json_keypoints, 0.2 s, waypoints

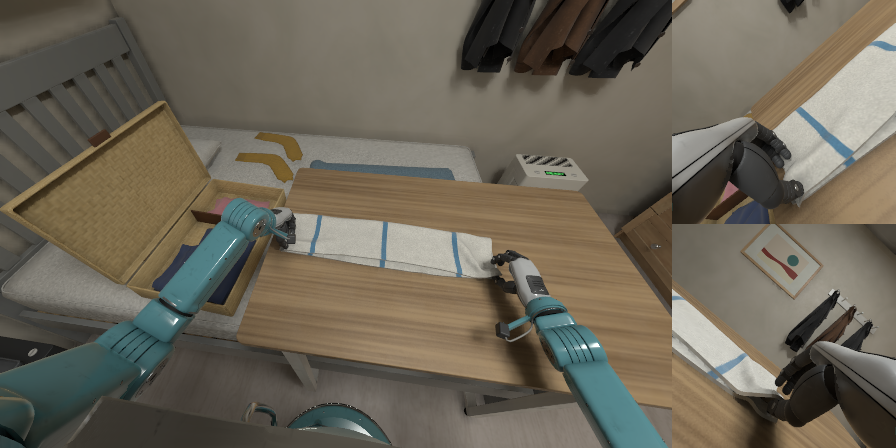R 516 -346 279, 61 6 -79, 79 -1 61, 20, tips 15 30 124, 21 65 125, 4 64 125. L 548 203 268, 0 -6 -100, -100 1 0, 33, tips 15 -22 124, 21 -72 125, 4 -69 125. Base. Head 8 50. Camera 148 11 833, 64 9 -77, 14 -99 0
{"right": {"points": [442.8, -353.4, 373.7, 500.3, -345.8, 266.8, 532.0, -346.1, 291.2], "thumb": [15.0, 29.6, 124.2], "index": [21.3, 65.5, 125.5], "middle": [4.1, 63.7, 125.0]}, "left": {"points": [548.1, 210.5, 388.0, 521.8, 203.6, 268.1, 574.6, 203.0, 268.2], "thumb": [14.8, -22.3, 124.1], "index": [21.0, -71.7, 124.9], "middle": [3.7, -68.6, 124.5]}, "base": [0.0, 0.0, 0.000], "head": [0.139, 0.872]}

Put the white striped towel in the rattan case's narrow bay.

{"right": {"points": [440.2, -352.7, 375.3, 496.5, -345.1, 267.3, 530.8, -345.5, 293.9], "thumb": [15.2, 27.9, 124.0], "index": [21.3, 65.7, 125.0], "middle": [4.0, 66.9, 124.8]}, "left": {"points": [545.2, 210.0, 388.1, 515.8, 203.2, 268.2, 574.8, 202.4, 268.3], "thumb": [14.9, -20.1, 124.2], "index": [21.0, -74.4, 124.8], "middle": [4.4, -74.2, 125.6]}}
